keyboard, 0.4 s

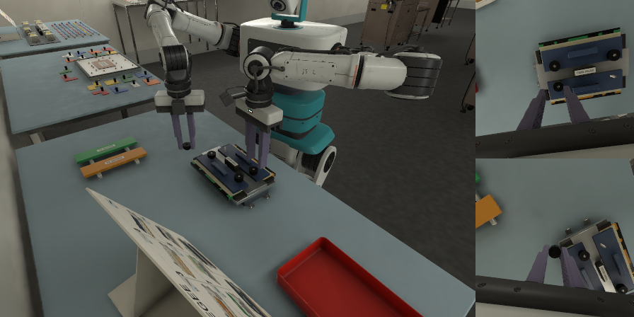R -156 460 708, 1 100 0, 100 -1 2, 26. L 51 446 613, 1 100 0, -57 1 82, 40. Base. Camera 1404, 0 59 81, 100 0 0

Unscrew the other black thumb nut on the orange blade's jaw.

R> a75 f38 s15 e12 x10 L> a7 f37 w5 x40
